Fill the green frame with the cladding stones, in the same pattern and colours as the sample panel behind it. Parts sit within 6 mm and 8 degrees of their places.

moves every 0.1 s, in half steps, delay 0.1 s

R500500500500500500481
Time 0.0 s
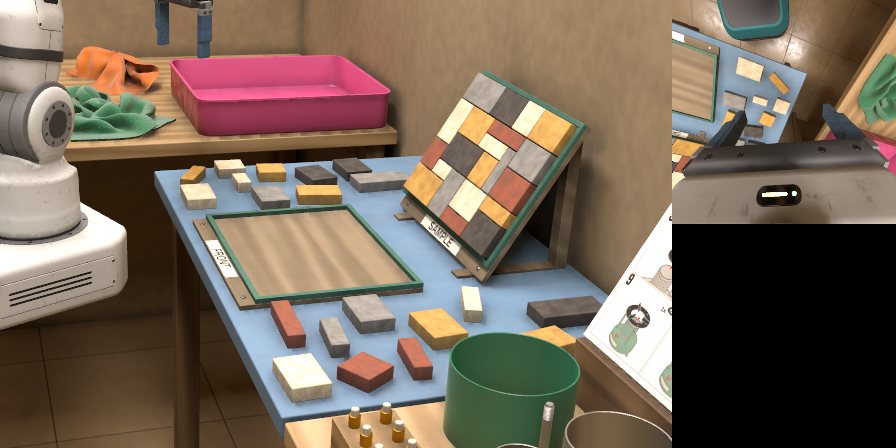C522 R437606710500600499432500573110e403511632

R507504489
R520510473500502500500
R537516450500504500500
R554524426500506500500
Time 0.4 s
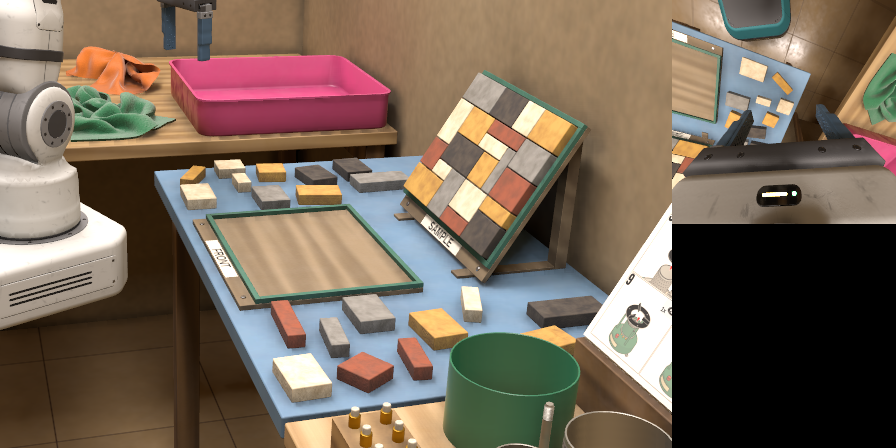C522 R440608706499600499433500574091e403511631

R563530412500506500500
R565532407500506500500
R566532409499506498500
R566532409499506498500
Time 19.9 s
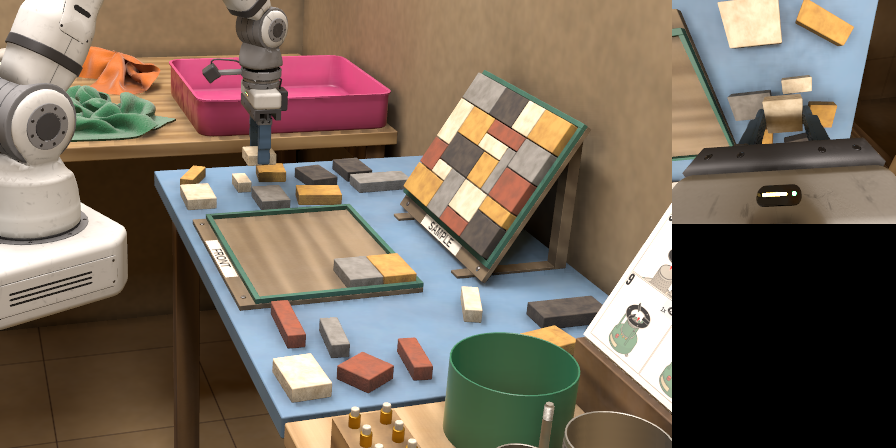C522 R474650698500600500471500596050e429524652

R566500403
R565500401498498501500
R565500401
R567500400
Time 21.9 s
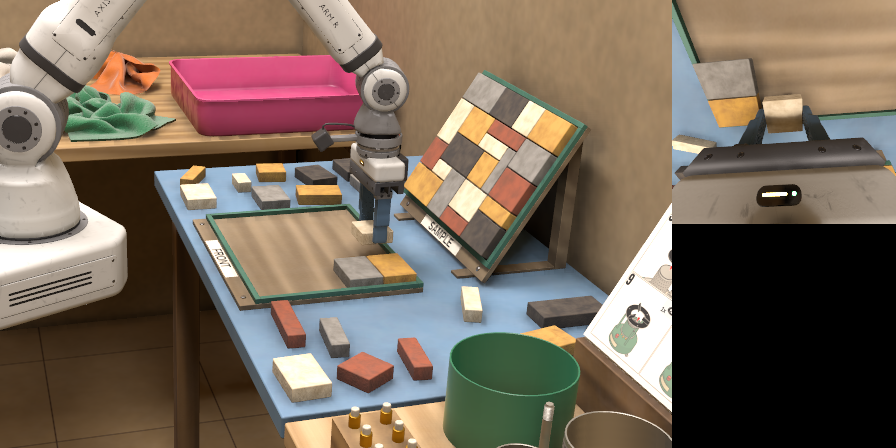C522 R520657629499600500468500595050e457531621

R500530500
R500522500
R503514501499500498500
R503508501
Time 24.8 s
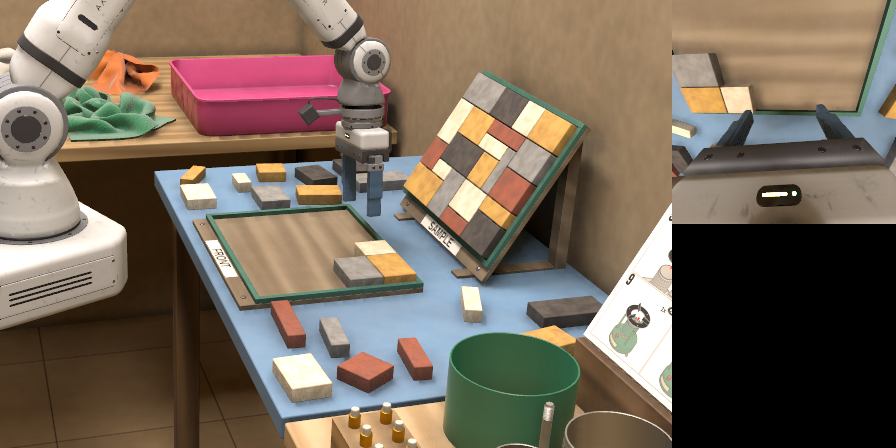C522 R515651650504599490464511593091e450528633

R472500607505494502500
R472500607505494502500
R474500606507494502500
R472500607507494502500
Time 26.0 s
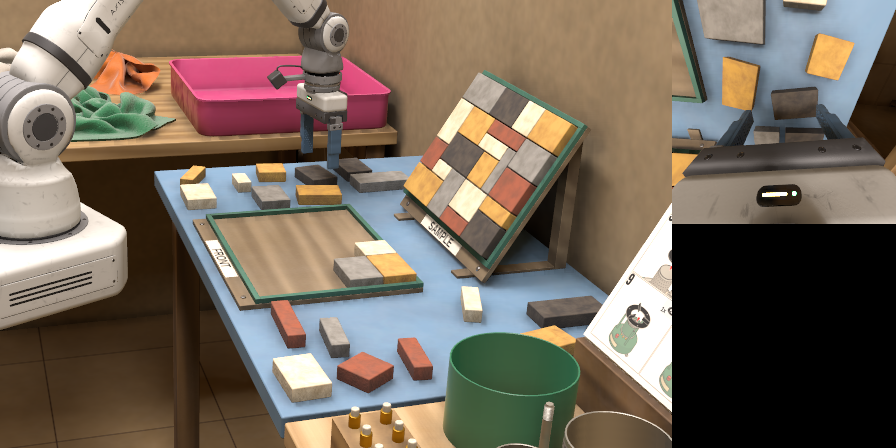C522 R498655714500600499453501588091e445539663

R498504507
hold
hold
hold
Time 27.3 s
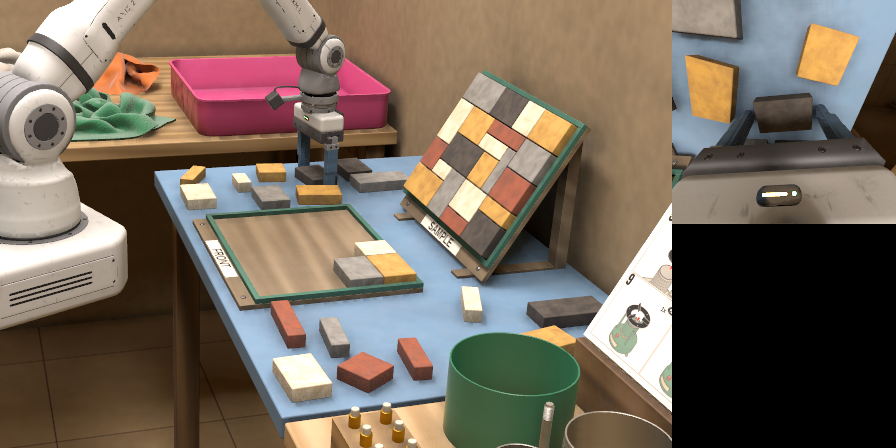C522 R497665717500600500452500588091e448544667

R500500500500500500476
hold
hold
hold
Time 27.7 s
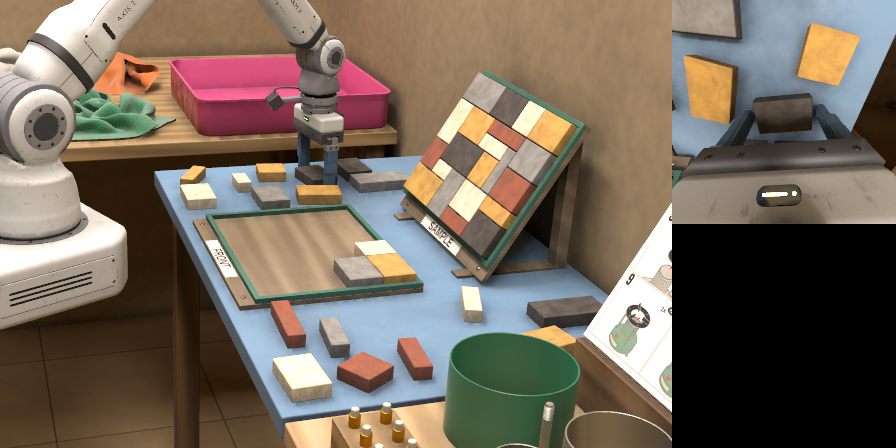C522 R497665717500600500452500588089e448544668

hold
hold
R500496500
R499478498
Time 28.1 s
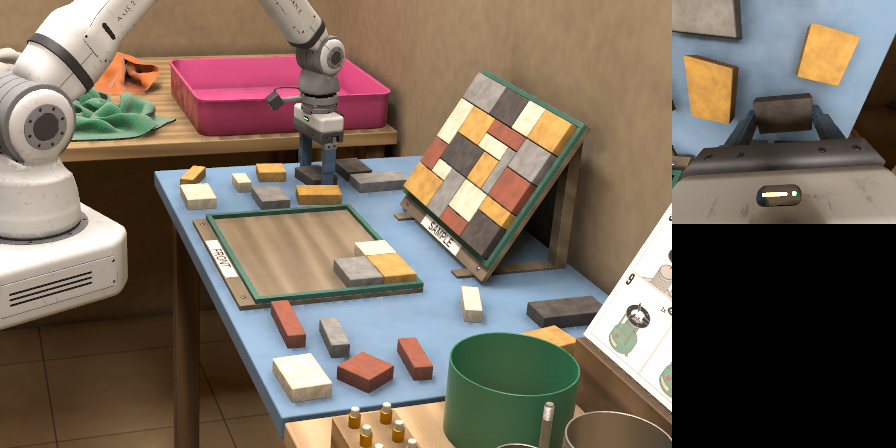C522 R497665717500600500452500588076e448544667

R500454494
R508436469500502500500
R515432439500504500500
R522452411500506500500
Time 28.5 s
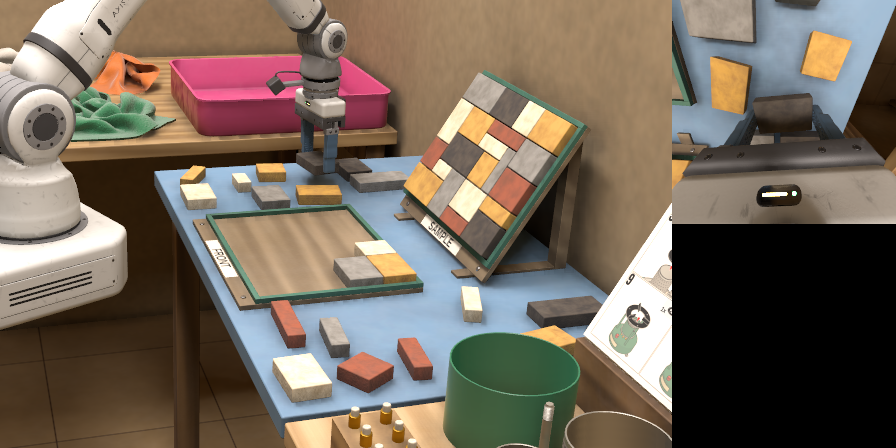C522 R499655713500600500453500588076e446540664

R524474395500508500500
R526492388500508500500
R525496386500508500500
R525498386500508500500
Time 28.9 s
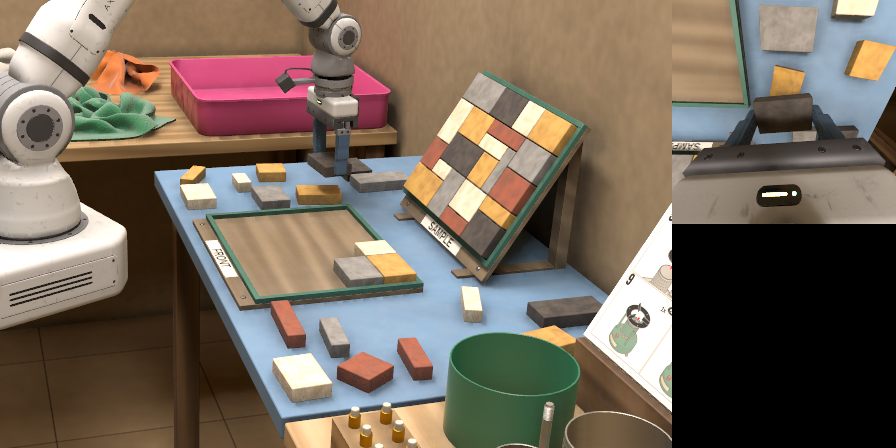C522 R504651691500600501458499591076e445532651

R525500386498508501500
R527500385498506501500
R526500388498506501500
R526504388500508500500
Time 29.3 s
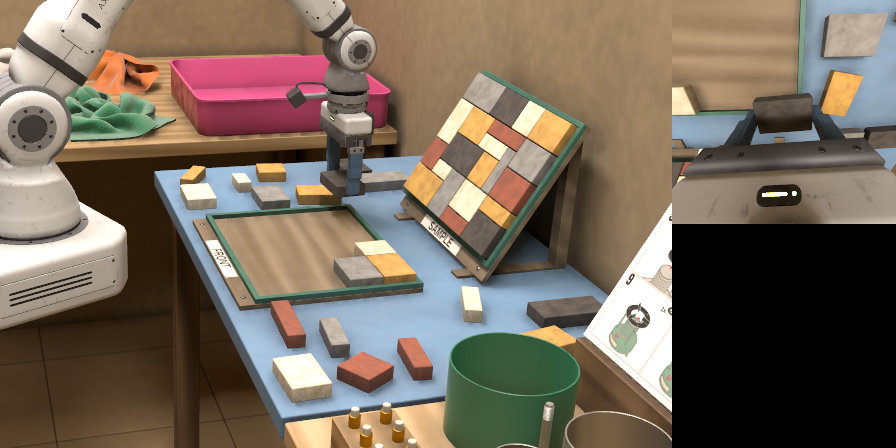C522 R510651665499600501463499593076e448528637

R526510392500508500500
R521516409497506499500
R515518432497504499500
R508512465
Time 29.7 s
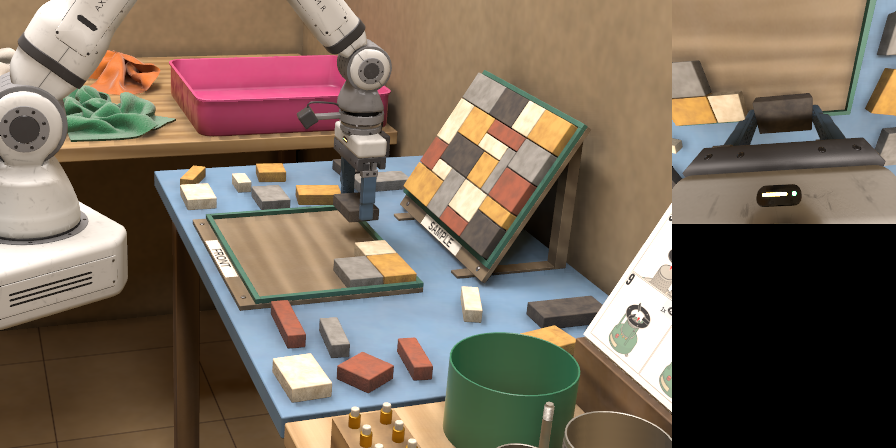C522 R515654646500600500468499595076e451529629

R504504488500502500500
hold
hold
R501512502
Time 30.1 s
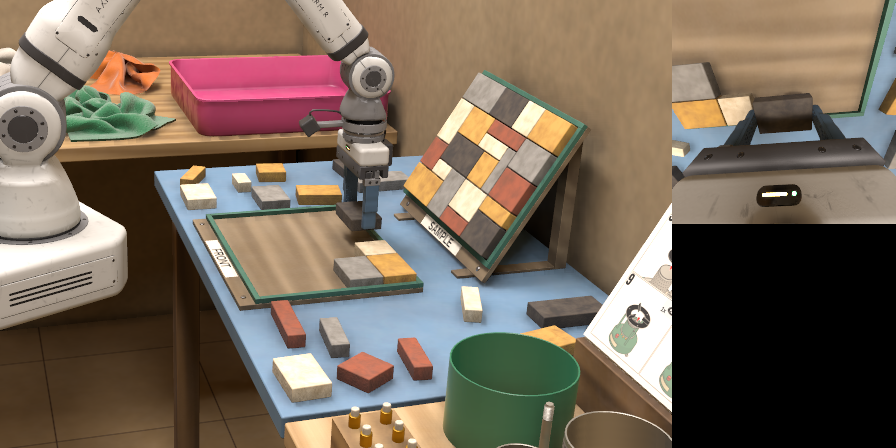C522 R515655644500600500468500595076e452529628

R499524503
R499532503
R500528500
R502520499
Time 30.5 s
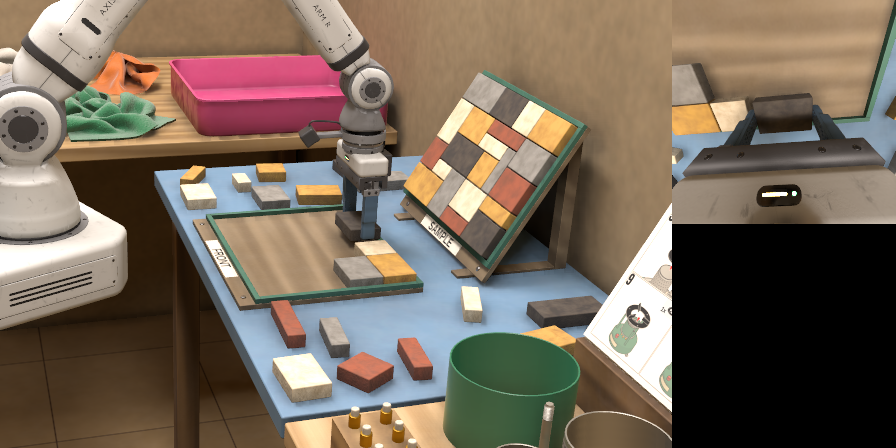C522 R515660645500600500468500595076e455531629

R502514499
R503508501
R503504501500500500510
R500500500500500500504
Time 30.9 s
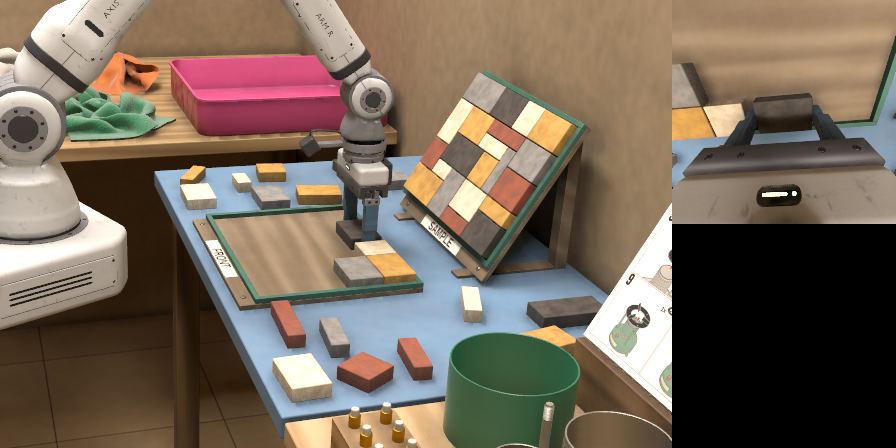C522 R516663645500600500468500595076e457533629

hold
hold
R500498500498500501500
R500488500489500498500
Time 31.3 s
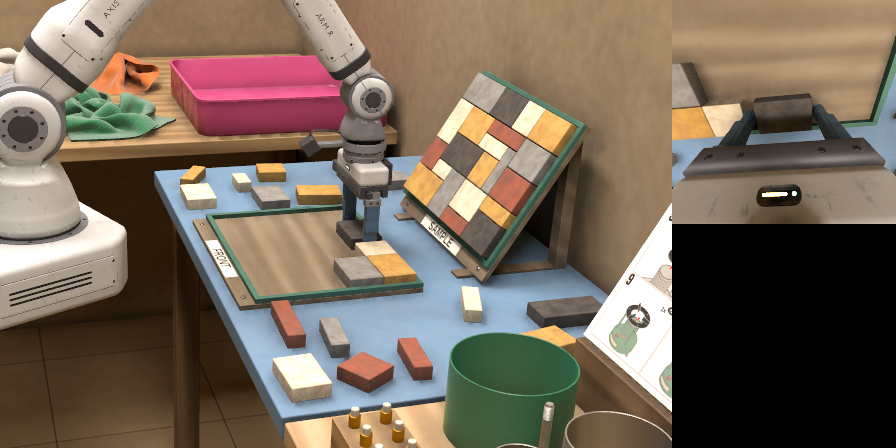C522 R515663645500600500468500595086e457533629

R498478501481500494500
R499480498485500495500
R502492493
R505500485
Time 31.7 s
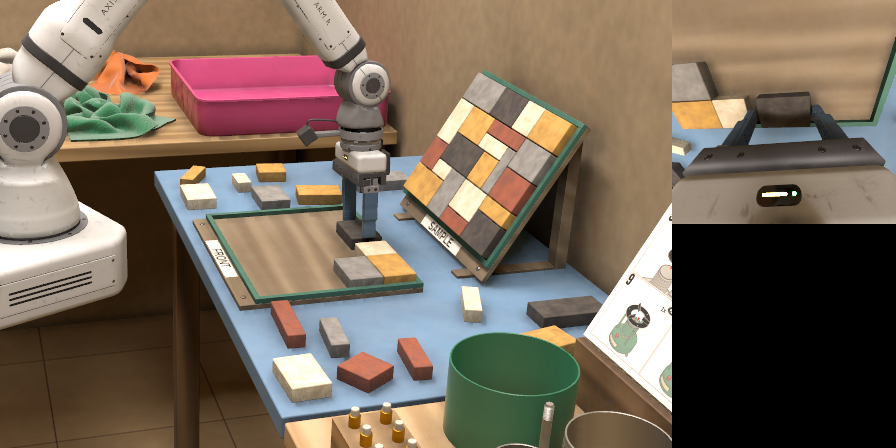C522 R515659644502600491468510594080e455531632

R504500483
R503500486
R503500490
hold
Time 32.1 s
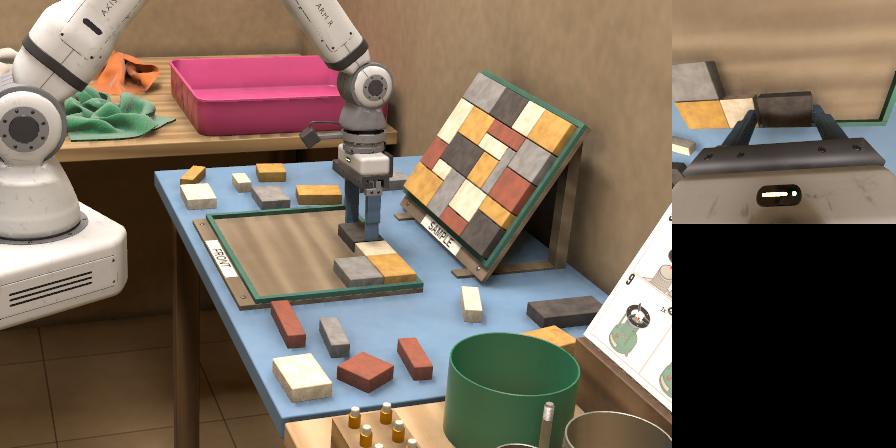C522 R516659641502600491468509594081e455531630

R501500497499500498500
hold
hold
R500480500
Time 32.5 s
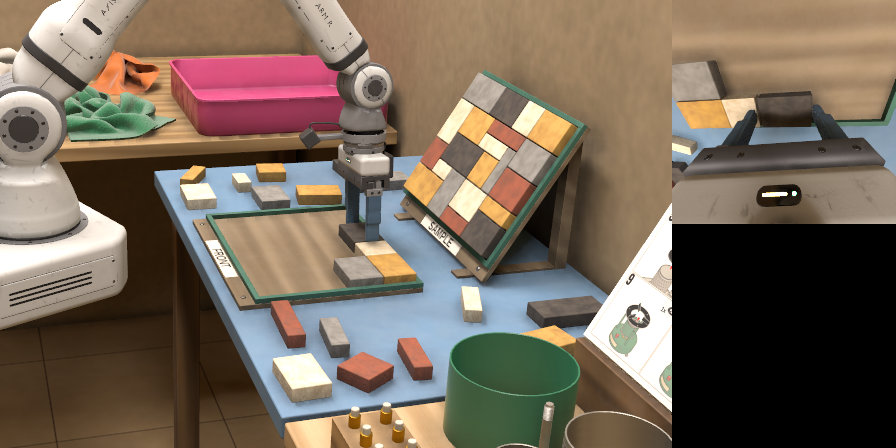C522 R517659641503600491469510594081e455531630

R498462494500500500530
R485458461
R470470421503502501500
R463482396505504502500
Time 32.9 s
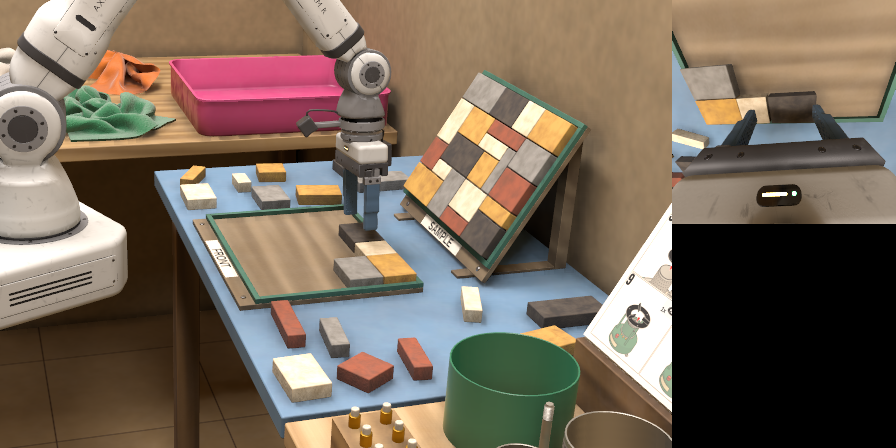C522 R515653636503600491469510594086e451528628

R462492393
R460500393503502501500
R459500391503502501500
R460498389503502501500
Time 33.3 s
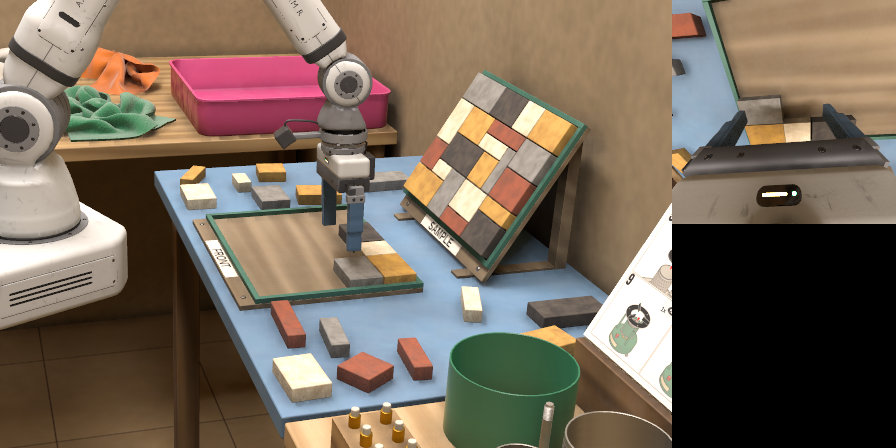C522 R506652611502600495471505595110e444522614

R461500391503502503500
R461500391503502503500
R459502391503502501500
R459508391503502501500
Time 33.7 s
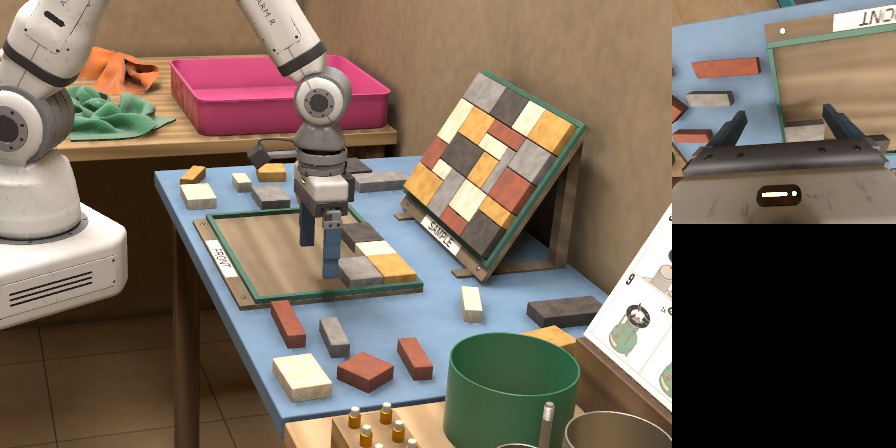C522 R497652588501600498472502596110e439521603

R461514397503502501500
R469520413
R476522436501500502500
R487514466
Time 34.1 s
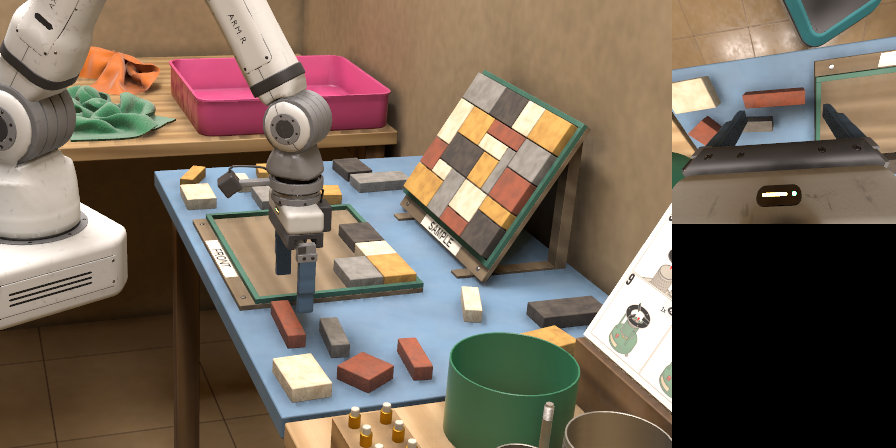C522 R491655571500600500473500596110e439522595

hold
hold
hold
R502516499500502500500
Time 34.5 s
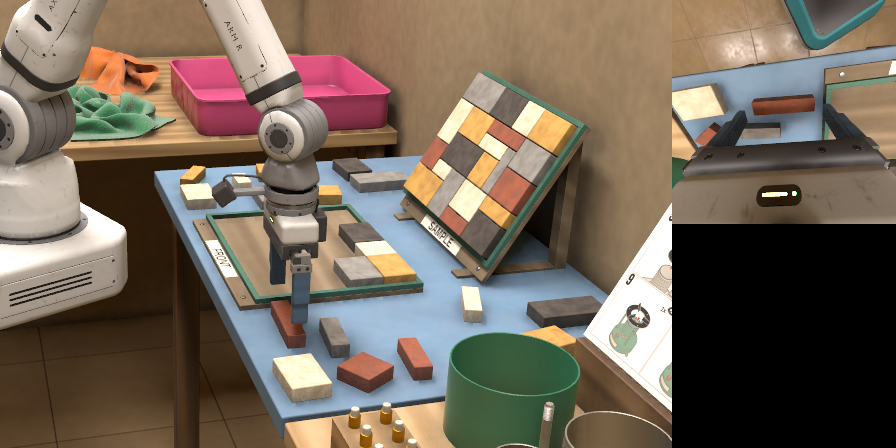C522 R490656569500600500473500596110e440523592

R502530499
R502538499
R500536500
R498526501
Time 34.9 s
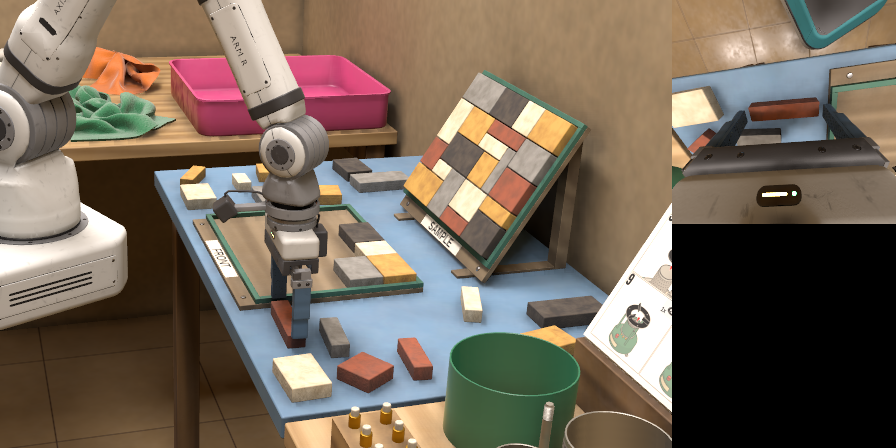C522 R491662568500600500473499596110e443525591

R500514500
R500504500
R500502500
R500500500500500500484
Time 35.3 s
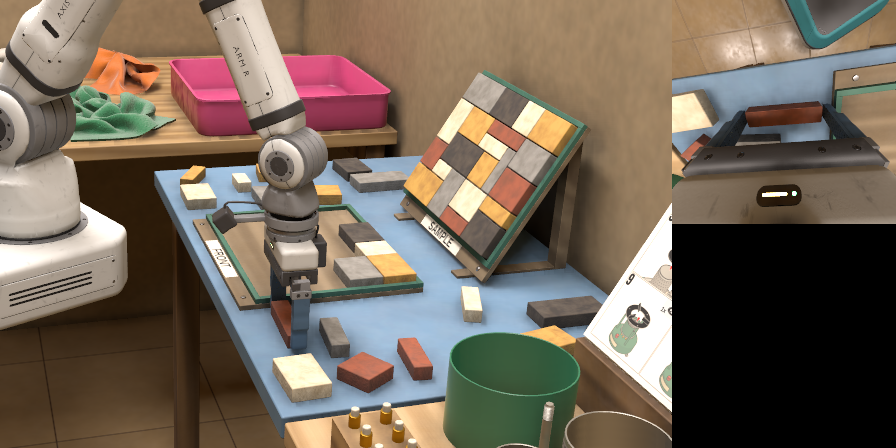C522 R491665568500600500473500596110e446527589

hold
hold
hold
R500496500
R500478500
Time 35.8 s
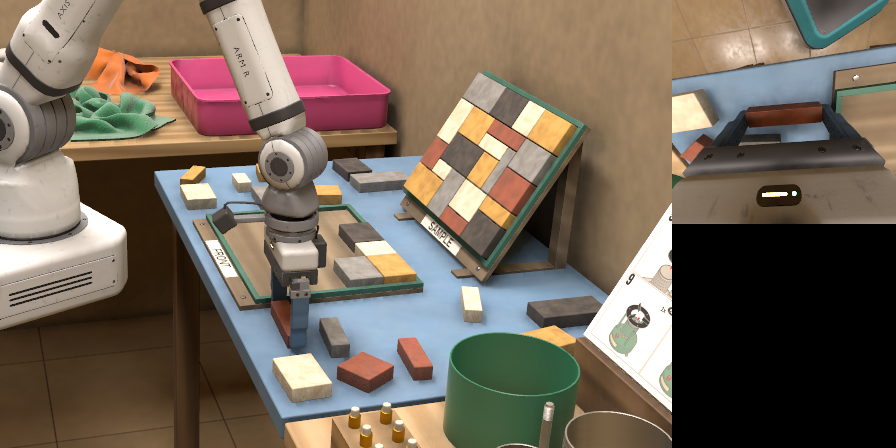C522 R491665568500600500473500596102e446527589

R500456506
R508438527
R515436552500498500500
R523452579
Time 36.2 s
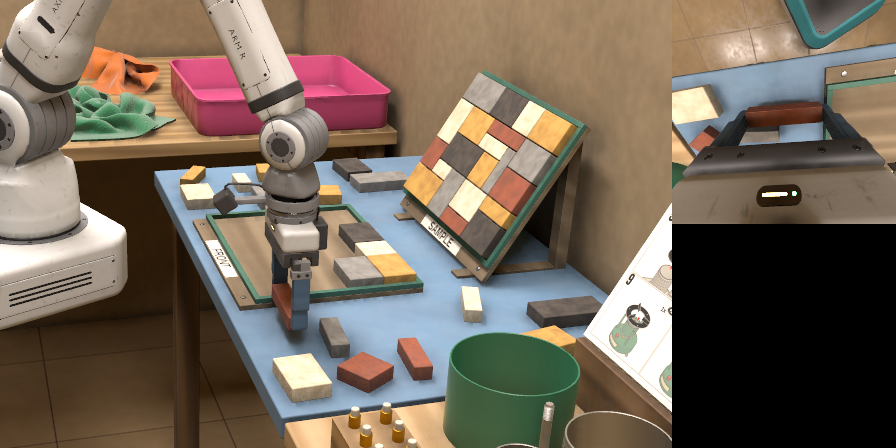C522 R491657571500600500473500596102e441523593

R527474595500498500500
R530492602
R531498604502498499500
R531500604
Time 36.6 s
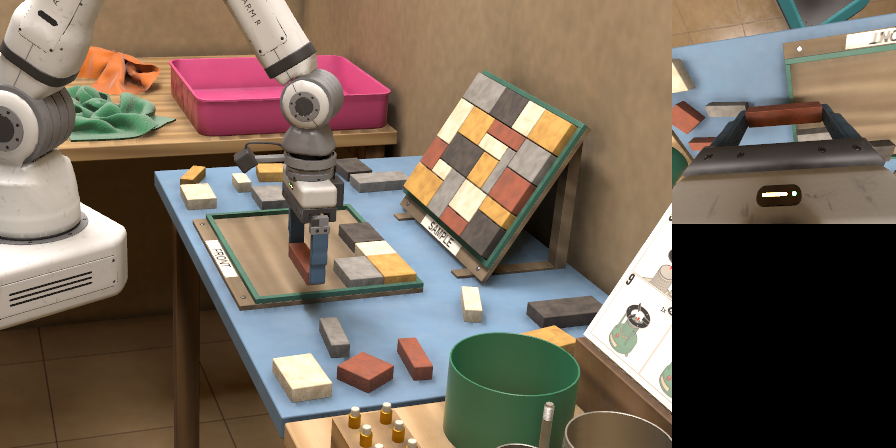C522 R497650591500600499472501596102e439520605

R531500604502496499500
R532502603
R532504603
R530510602502498499500
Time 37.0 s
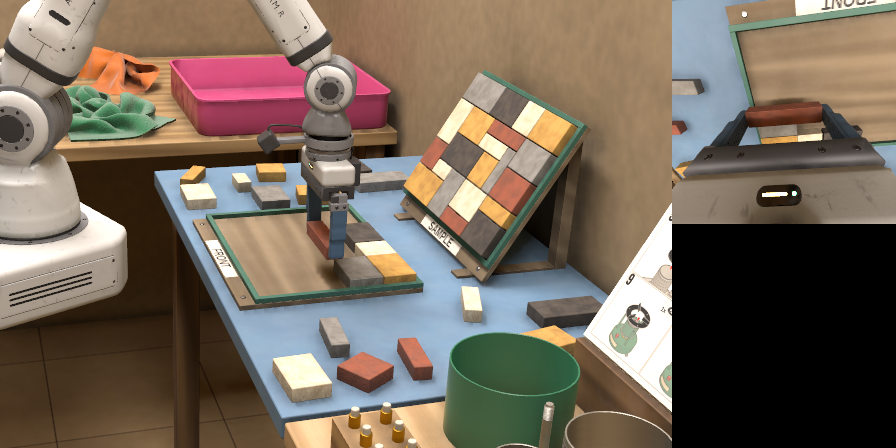C522 R502650610500600500470500595102e441521612

R528514596
R522518575500498500500
R516518547
R508512522
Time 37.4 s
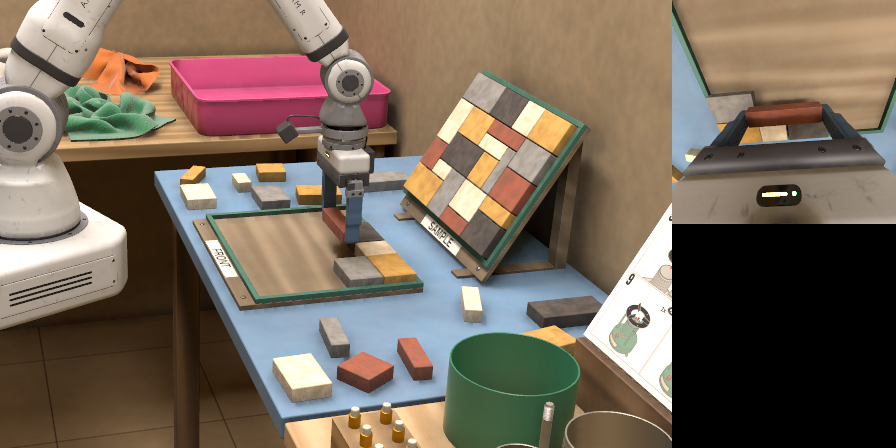C522 R508653629500600499469501595102e447524621

hold
hold
hold
hold
R500512500501498502500
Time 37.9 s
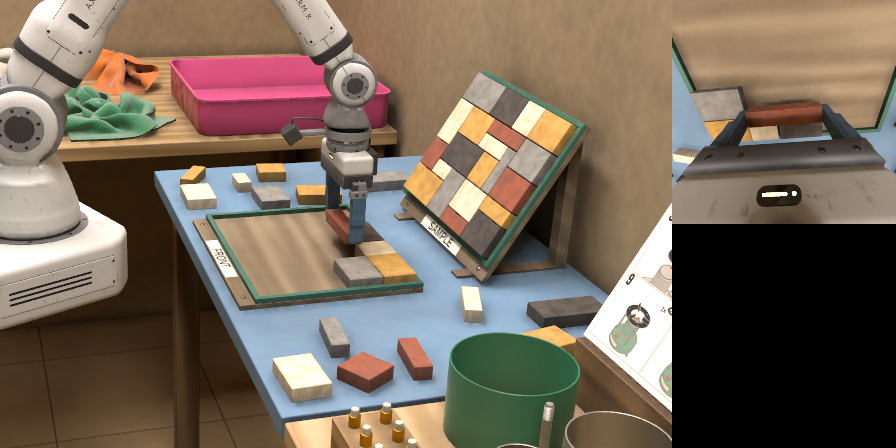C522 R509655632500600500469500595102e448526622

R500526500
R502532499
R500528500
R500522500
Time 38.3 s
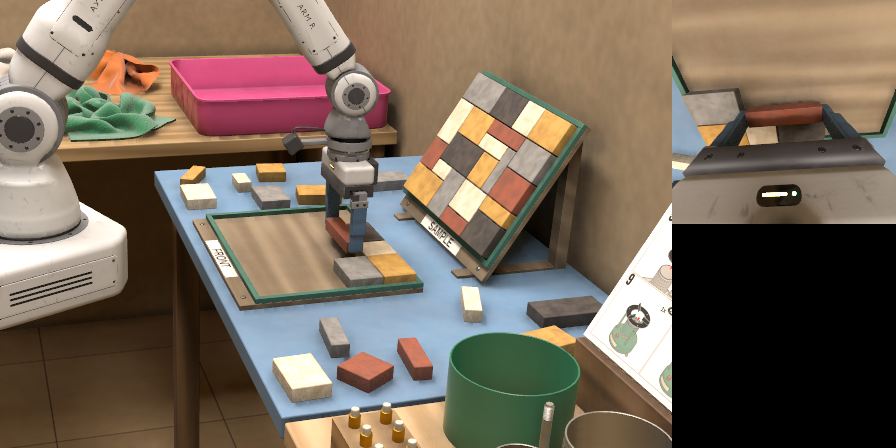C522 R509659632499600500468500595102e452528623

R503516501
R503508501
R502504499502500499510
R502502499502500499504
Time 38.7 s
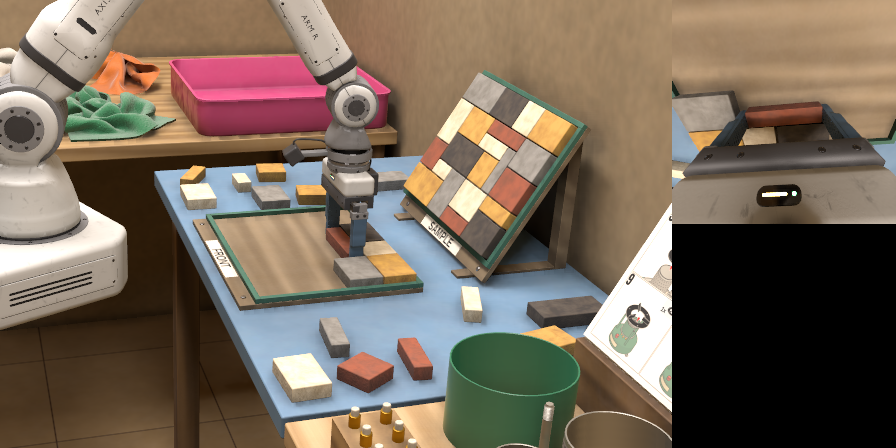C522 R509663632499600500468500595102e454530623

R500502500
hold
R500498500497500499500
R500484500492500496500
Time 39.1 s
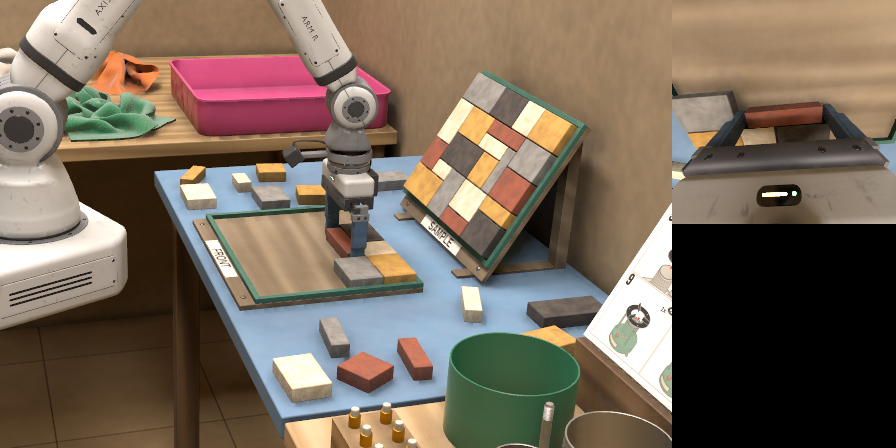C522 R509663632499600500468499595108e454530623

R500474500487500494500
R499478496490500495500
R502492493496500500500
R503500486
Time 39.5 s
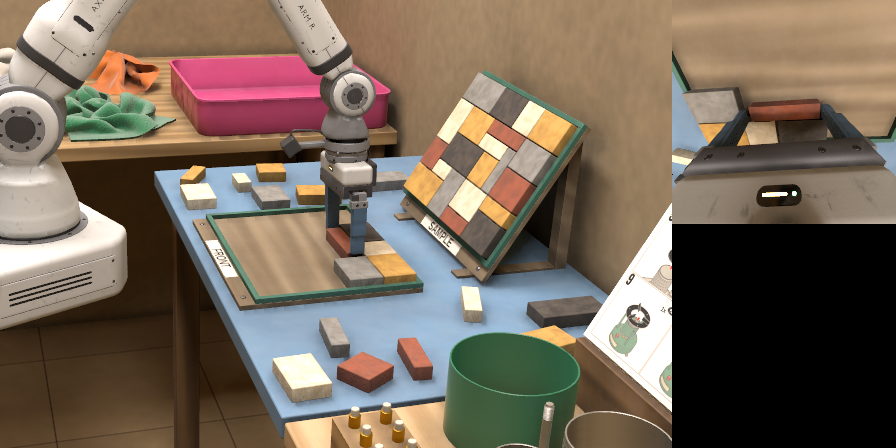C522 R509659632503600494468507595106e451528624

R504502483
R503500486
R504500492
hold
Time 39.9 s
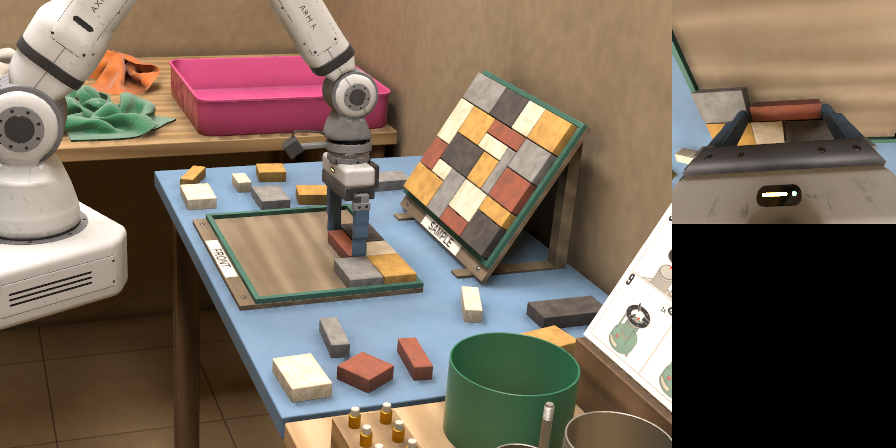C522 R510659629502600494468507595106e452528623

R501500497
hold
hold
hold
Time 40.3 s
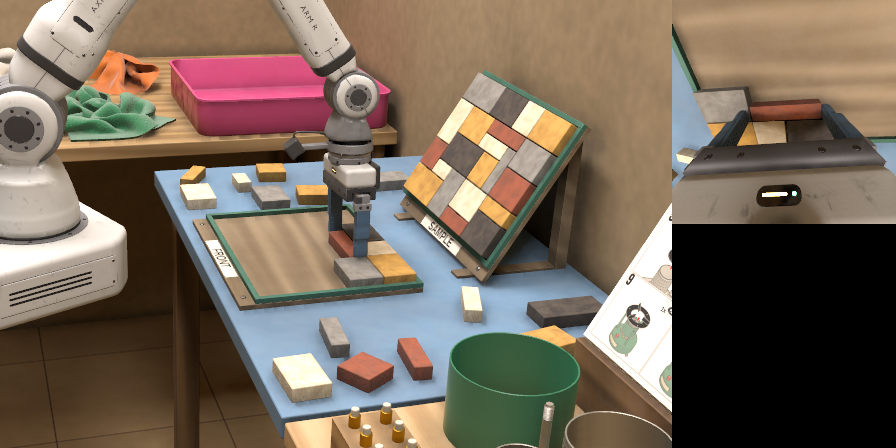C522 R511659629502600494468507595106e452528623

R500480500
R499458503500500500460
R503430520500500500460
R509420541500500500460
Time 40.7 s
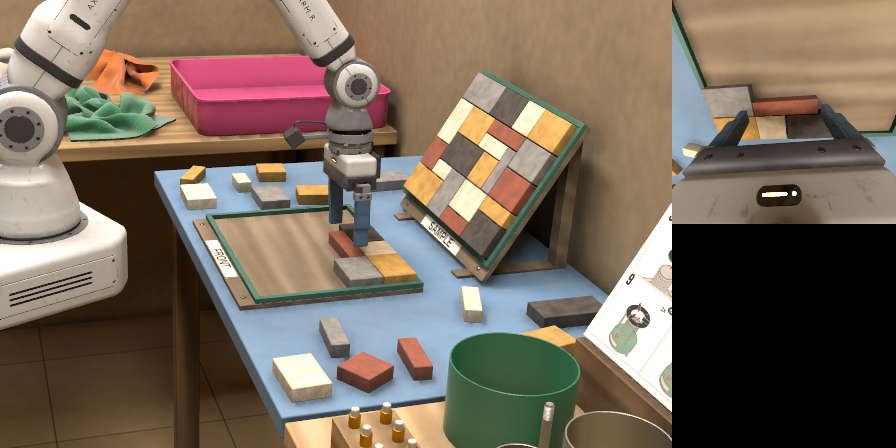C522 R510654629502600494468507595100e449526623

R519434572
R523458596503498501500
R527482612
R526494614503498501500
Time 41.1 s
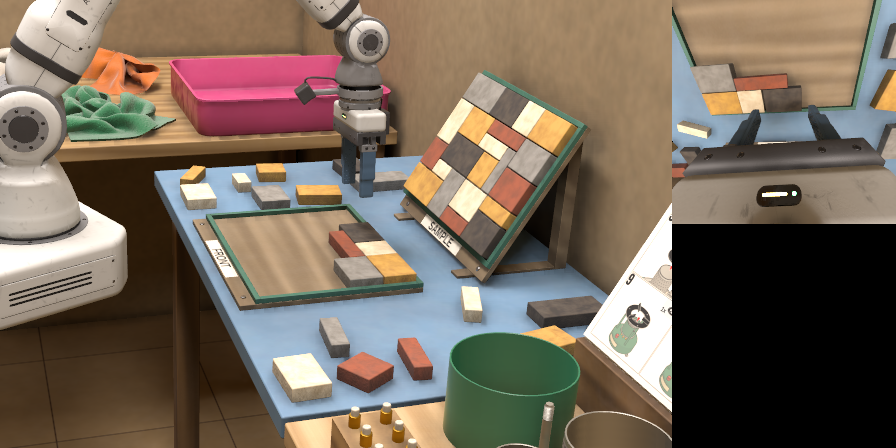C522 R515642645502600494467506594065e444524627

R526500614503500501500
R526500614504500500500
R528500613504498500500
R528500613504498500500
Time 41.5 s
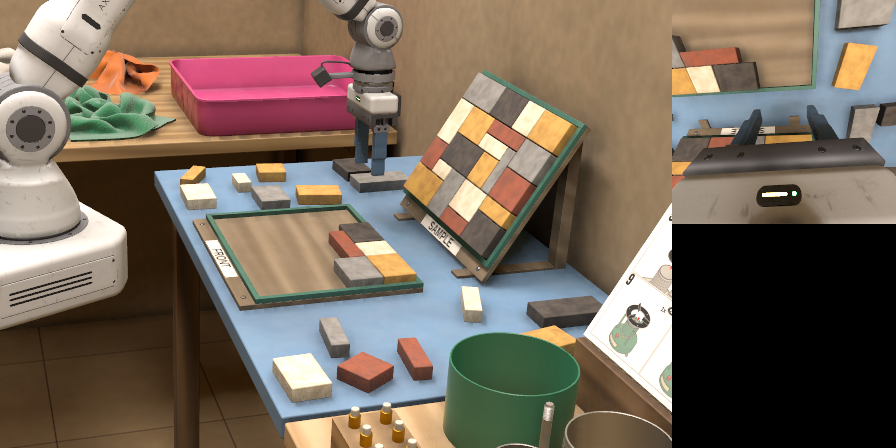C522 R520641669501600496467504594065e449529638

R528502613504498500500
R526502614
R525510612503498501500
R524522610504498500500
